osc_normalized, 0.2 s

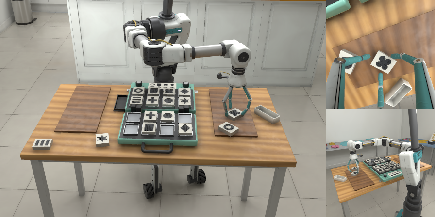R 621 110 42, 1 0 -100, -30 95 0, 73, tips 0 -43 199, 37 21 200, -37 21 199. Base. Camera 1865 -729 976, -79 31 -53, 36 93 0

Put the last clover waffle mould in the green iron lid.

[0.001, 0.004, -0.059, 0.003, 0.003, 0.000, 0.17, 0.000, -0.009, 0.000, 0.023, 0.012, 0.006, -0.024, 0.012, 0.000, 0.000, 0.000, 0.000]
